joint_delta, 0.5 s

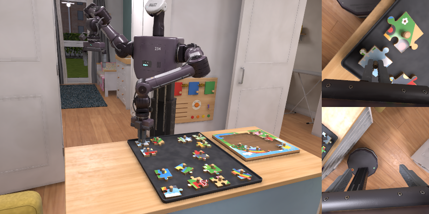R joints -9 135 36 125 -75 48 150, 367 -249 384, 0 0 -100, 0 -100 0, 110. L joints 83 25 -109 92 -69 -7 -32, 454 90 30, 0 1 -100, 15 99 1, 11. Torso joints 761. Base. Camera 1488 563 547, -90 -33 -28, -36 93 5

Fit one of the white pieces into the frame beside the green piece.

R498499500502502498503500 L564608512594460530483489 T502
